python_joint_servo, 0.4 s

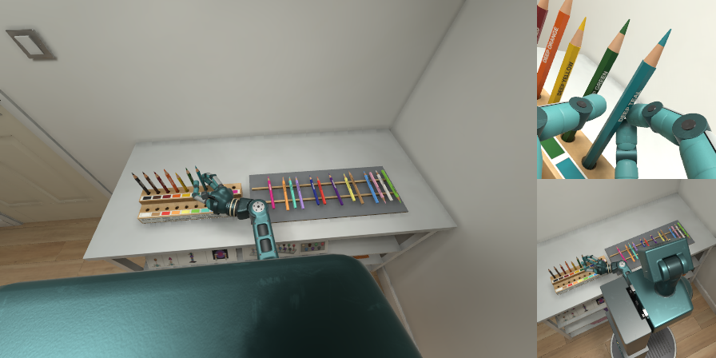R joints -97 19 74 90 -68 3, -157 551 131, -57 82 1, 82 57 -1, 14, tips 0 -28 151, 7 4 152, -8 4 152. Torso joints 569. Base. Head 85 52. Camera 37 75 717, 5 61 -79, 100 -9 0
arm.servo_j([-1.685, 0.324, 1.293, 1.567, -1.194, 0.046])
arm.gripper.move(0.014)
arm.move_thumb(0.000, -0.028, 0.151)
arm.move_index(0.007, 0.004, 0.152)
arm.move_middle(-0.008, 0.004, 0.152)
torso.move(0.569)
base.move(0.000, 0.000, 0.000)
head.move(1.483, 0.906)

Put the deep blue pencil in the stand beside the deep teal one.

arm.gripper.move(0.012)
arm.move_thumb(0.000, -0.025, 0.152)
arm.move_index(0.007, 0.004, 0.153)
arm.move_middle(-0.008, 0.004, 0.153)
head.move(1.481, 0.907)
